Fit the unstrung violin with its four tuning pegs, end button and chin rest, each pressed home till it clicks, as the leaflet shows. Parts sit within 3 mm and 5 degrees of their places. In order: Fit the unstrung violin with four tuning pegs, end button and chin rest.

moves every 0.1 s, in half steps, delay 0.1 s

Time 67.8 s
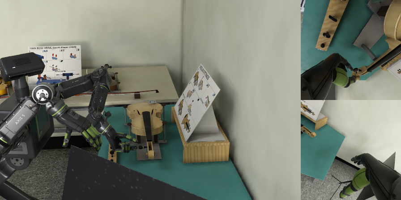C523 R438655520499600500600501494096t515488623i521606624m504606625r487607622l472604602e360656503 L478707609596506472506400498008t515470625i515436625m507456574r490460566l479461560e432651688

L509496504
L514494507
L518494509
L522494508
L524496509
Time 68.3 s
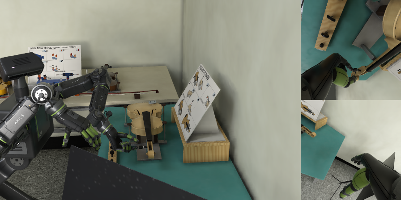C523 R437655520500600500600500494096t515488623i521606624m504606625r487607622l472604602e360656503 L479706609595507471507400498008t515470625i515436625m507456574r490460566l479461560e432651689

L527494511i500501501
L529494511500498498500
L525496511i500503500
hold
L524496509499498496500
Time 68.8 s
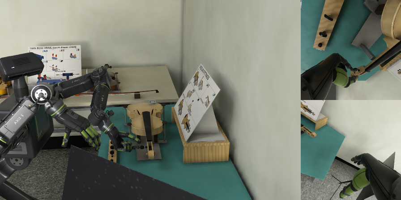C523 R437655520500600500600500494096t515488623i521606624m504606625r487607622l472604602e360656503 L481706610595508470508400498009t515470625i515435626m507456574r490460566l479461560e433652690

hold
hold
L512492508i501503499
L496490509500496498500
L474490511493490504500
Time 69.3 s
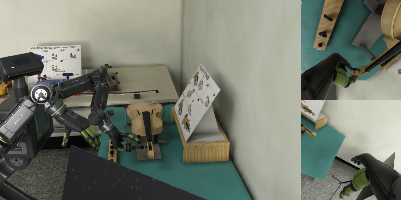C523 R437655520500600500600500494096t515488623i521606624m504606625r487607622l472604602e360656503 L481706610595508470508400498009t515470625i515435626m507456574r490460566l479461560e432652691

L451490512484482511500i500501500
L451490518475474519500i500499500
L462490526468470525500i499498500
L472492532466468525500
L474492534467466527500
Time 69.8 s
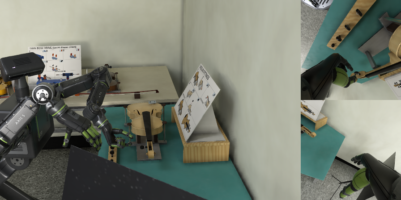C523 R438655520499600500600501494096t515488623i521606624m504606625r487607622l472604602e360656503 L471704616597520489522405522008t515470625i515437625m507456574r490460566l479461560e432652697

L474492532467466527500
L473492530465466528500
L474492532465468528500
L474492534467468527500e491508545
L474492534467466527500
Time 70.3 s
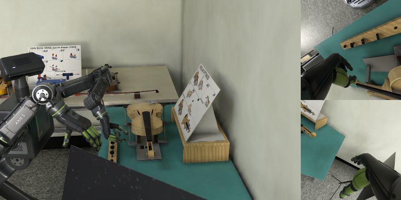C523 R438655520499600500600501494096t515488623i521606624m504606625r487607622l472604602e360656503 L464703625589545508532425558008t515470625i515437625m507456575r490460566l479461560e431655709

L474490534467466527500
L476492533467468527500
L477492535467468527500
L477492535467466527500
L475492536466466525500
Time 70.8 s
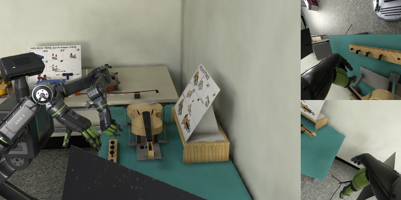C523 R438655520499600500600501494096t515488623i521606624m504606625r487607622l472604602e360656503 L457703635570570516524456587008t515470625i515437625m507456575r490460566l479461560e427660723

L477498537467468527500
L477506537467468527500
L479524537468470525500
L480538535472472522500
L485544527477478517500
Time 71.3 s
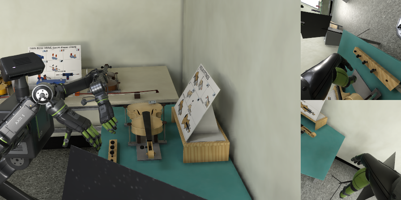C523 R438655520499600500600501494096t515488623i521606624m504606625r487607622l472604602e360656503 L450707644545589509502489599008t515470625i515437625m507456575r490460566l479461560e418670739

L490544520484486513500e474528532
L493536516489490508500e478518525
L494526511493492506500
L495514507
hold
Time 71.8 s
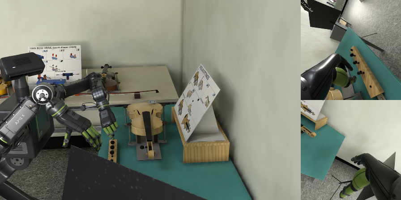C523 R438655520499600500600501494096t515488623i521606624m504606625r487607622l472604602e360656503 L447717648536593503491500600008t515470625i515437625m507456575r490460566l479461560e413675744

hold
hold
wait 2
L498508500498502500500
L498520498
L498528500500502502500
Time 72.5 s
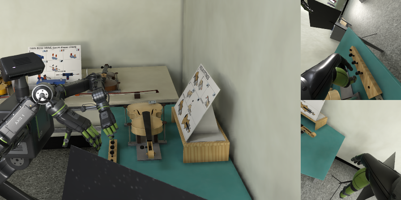C523 R438655520499600500600501494096t515488623i521606624m504606625r487607622l472604602e360656503 L447718648535593502492501600008t515470625i515437625m507456575r490460566l479461560e413676745

L498528500
L498522500
L498514500
L498508502
L498502502
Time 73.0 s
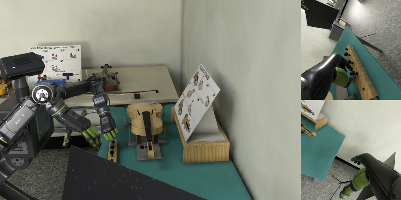C523 R438655520499600500600501494096t515488623i521606624m504606625r487607622l472604602e360656503 L447725648535594503492500600008t515470625i515437625m507456575r490460566l479461560e413679744

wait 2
Lt500493500i501503501
hold
Lt500493499i501504500
Lt500494500i500507500
Lt500495500
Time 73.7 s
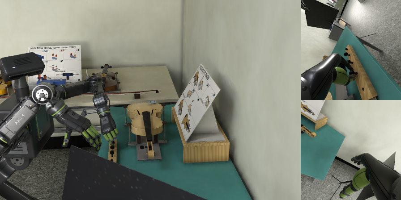C523 R438655520499600500600501494096t515488623i521606624m504606625r487607622l472604602e360656503 L447725648535594503492500600001t515463625i516440626m506456575r490460566l479461560e413679744

Lt500501500i501506500
Lt500496498i501505498
Lt501490496i502509496m500501498r500500499l500499499
Lt502484494i502512495m500500497r500500497l501500497
Lt502484495i502513495m500500497
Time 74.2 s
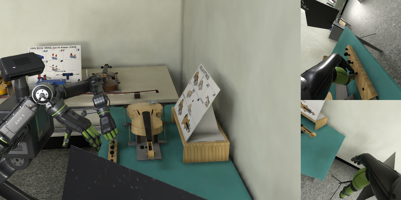C523 R438655520499600500600501494096t515488623i521606624m504606625r487607622l472604602e360656503 L447725648535594503492500600000t515462624i517444626m506456574r490460565l479461559e413679744

Lm500500497r500500497l501500497
Lt501486495i502514495m500500497r500500497l501500497
Lm500500497
Lm500500497r500500497l500500498
hold
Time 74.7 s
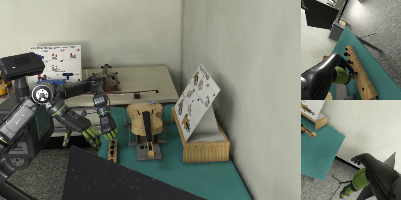C523 R438655520499600500600501494096t515488623i521606624m504606625r487607622l472604602e360656503 L447725648535594503492500600000t515460624i516444626m507456569r491460561l480461555e413679744

L498494502m500500497r499500497l500500498
L498486502
L498476502
L498466502m500500497r500499499l500499499
L498458502
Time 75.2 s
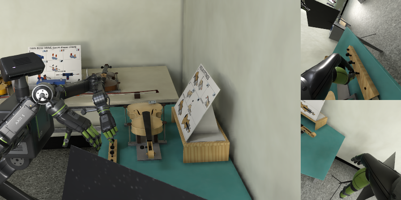C523 R438655520499600500600501494096t515488623i521606624m504606625r487607622l472604602e360656503 L447721648535594502492500600000t515460624i516444626m507456565r490460558l479461552e413678744

L498454502
L500448500502502500500t502487496m500499499r500498499l500499499
L503438495505506497500
L507446484512514489500e522460475
L512470471523524481500
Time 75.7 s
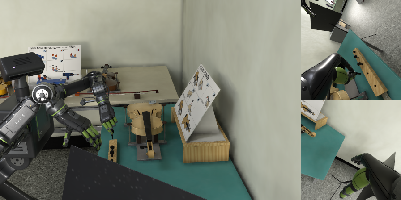C523 R438655520499600500600501494096t515488623i521606624m504606625r487607622l472604602e360656503 L448707647537593504496498600000t515461625i516444626m507455563r490458556l478459551e415672743

L517492462532530477500
L518502458534532475500
L518504460533532473500
L517506462533532473500
L517506462532532475500
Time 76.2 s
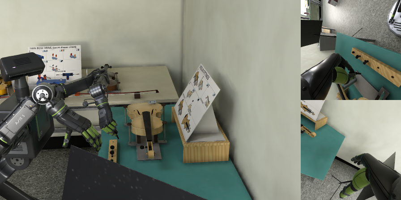C523 R438655520499600500600501494096t515488623i521606624m504606625r487607622l472604602e360656503 L454706635562577516522463590000t515461625i516444626m507455563r490458556l478459551e427662723

L517506462532534475500
L517506464533534473500t503486495r499499499l500499500
L517506462533532473500
L517508462532532475500
L517508464532532475500
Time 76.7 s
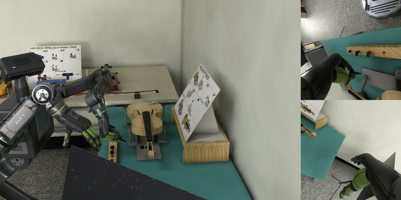C523 R438655520499600500600501494096t515488623i521606624m504606625r487607622l472604602e360656503 L460707624583554513534432565000t515460625i517444626m507455563r490457556l478458551e432657706

L518506466534534475500e507478442
L518506466534534475500
L520506465531532473500
L520508465531532473500
L520508465532534475500
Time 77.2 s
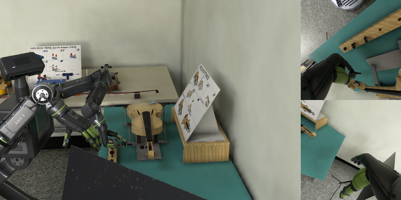C523 R438655520499600500600501494096t515488623i521606624m504606625r487607622l472604602e360656503 L466708614595532500530410533000t516460625i517444626m507455563r490457556l478458551e433654693

L521508465532534475500
L528510466532532475500
L534514467530530478500
L533514473525524481500
L527512482516516487500
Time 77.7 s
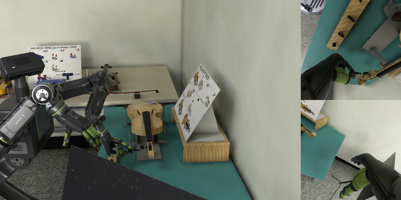C523 R438655520499600500600501494096t515488623i521606624m504606625r487607622l472604602e360656503 L475712603596512476511401495000t516460625i517444626m507455563r490457556l478458551e433653679

L517506493507508494500
L504500499502504498500
L498498502
L498498502500500500500
hold
hold
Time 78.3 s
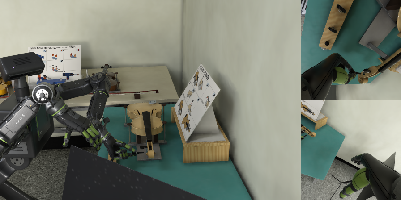C523 R438655520499600500600501494096t515488623i521606624m504606625r487607622l472604602e360656503 L477713601596510472508401491000t516460625i517444626m507455563r490457556l478458551e433654678

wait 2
L500498502498500500500
L505496503494500501500
L509496502490500502500
L511496502490500502500
L511496504492500502500
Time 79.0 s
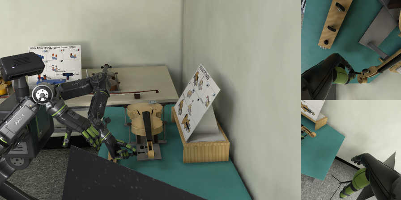C523 R438655520499600500600501494096t515488623i521606624m504606625r487607622l472604602e360656503 L478713601595510472509401496000t516460625i517444626m507455563r490457556l478458551e433655680

L509496502
L507498503498500498500
L505498503
L505498503
L505496503
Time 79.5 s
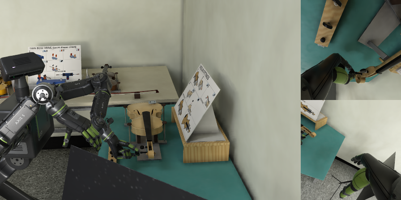C523 R438655520499600500600501494096t515488623i521606624m504606625r487607622l472604602e360656503 L481712601596509472509400499000t516460625i517444626m507455563r490457556l478458551e434656681

L504498501
L502498502
hold
hold
L500496502
L503496504
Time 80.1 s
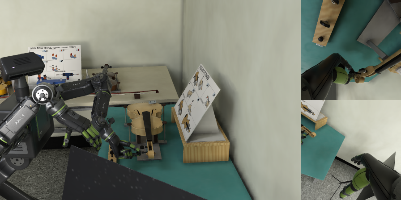C523 R438655520499600500600501494096t515488623i521606624m504606625r487607622l472604602e360656503 L482712601595509472509400499000t516460625i517444626m507455563r490457556l478458551e434656681

L505496503
L507498505
L507498505
L509496504500500500500
L513496505
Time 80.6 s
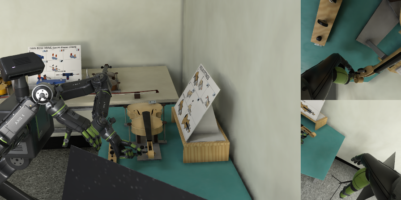C523 R438655520499600500600501494096t515488623i521606624m504606625r487607622l472604602e360656503 L483712602595509471509400499000t515460625i516444626m507455563r490457556l478458551e434656681

L516496507500500500500
L513498505
L511498504
hold
hold
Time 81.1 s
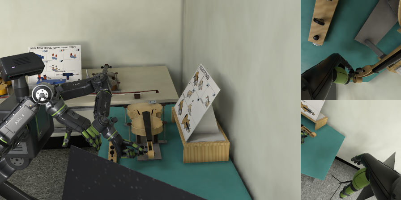C523 R438655520499600500600501494096t515488623i521606624m504606625r487607622l472604602e360656503 L485712602595510471510401499000t515460624i516444626m507455563r490457556l478458551e434657682

hold
L503498505t503490496i501511496
L499498504t501497499i500504499
L498498502500500498500t500501500i500499500
Lt500503500i500497500
L492498502t500505500i500495500
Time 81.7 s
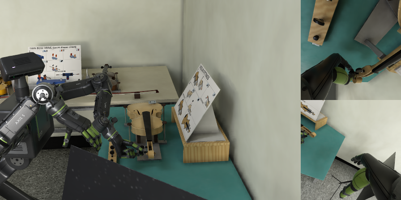C523 R438655520499600500600501494096t515488623i521606624m504606625r487607622l472604602e360656503 L485712602595509471509400499000t515461625i516443626m507455563r490457556l478458551e434657682

L486498501t500509500i499492499m500502503r500502504l501502503e496490493
L480498500t500507500i499495500m500501504r500501504l501503504e496490493
L476496501t500504500m500501508r500502507l500501504
L476494501i500501500m500500505l500501502
L480492500r500500504l500500502
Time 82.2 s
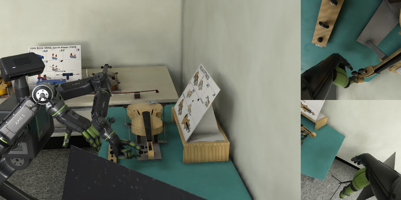C523 R438655520499600500600501494096t515488623i521606624m504606625r487607622l472604602e360656503 L481712602595509471509400499009t515470624i515435626m507457569r490459561l478460555e433655682

L486486501m500500502r500500502
L490482502r500500502l501500502
L495482503m499500502r500500502
L499486504m499500502l501500502
Lm500500502r500500501
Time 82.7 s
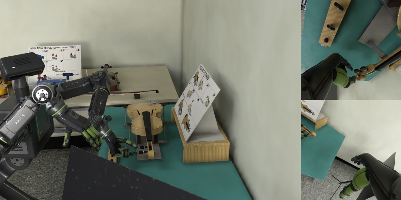C523 R438655520499600500600501494096t515488623i521606624m504606625r487607622l472604602e360656503 L478709602595509471509400499008t515470624i515436626m506457572r490459565l479461558e433653682

Lm500500502l500500502
hold
hold
L498498500
L500498500500498500500
L504498501
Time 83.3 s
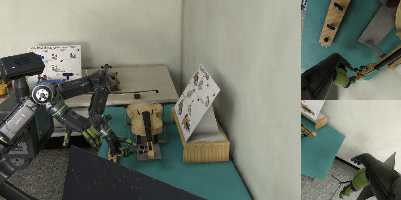C523 R438655520499600500600501494096t515488623i521606624m504606625r487607622l472604602e360656503 L479708602595509471509400499008t515470624i515436626m506457574r490460566l478461560e433652682

L507498503
L507498505
L509496504
L513496505
L516496507
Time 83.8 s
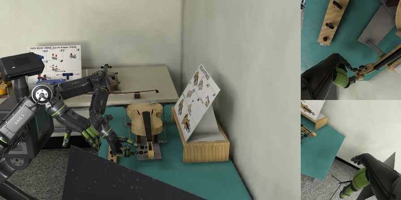C523 R437655520499600500600501494096t515488623i521606624m504606625r487607622l472604602e360656503 L480708602595510471510401499008t515470624i515436625m506457574r490460566l478461560e433653682

L520494508
L522494510
L525494511500498498500
L529494511i500502500
L529494511500498498500
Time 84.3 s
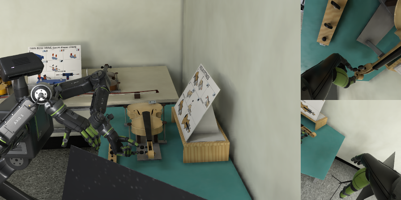C523 R437655520500600500600500494096t515488623i521606624m504606625r487607622l472604602e360656503 L481708602595511471511401499009t515470624i515435626m506457574r490460566l478461560e433653683

L525496511
Li500503500
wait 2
Li501504499
hold
L520496510t500501500i500503499
L514494509
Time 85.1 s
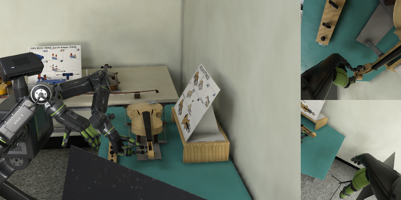C523 R437655520500600500600500494096t515488623i521606624m504606625r487607622l472604602e360656503 L481708602595512470512401499009t515470624i515435626m506457574r490460566l478461560e433653684

L506498507494496493500
L499506504485496489500i501503499
L496514501477496486500
L494518499470494484500
L498518498473496485500i500499500
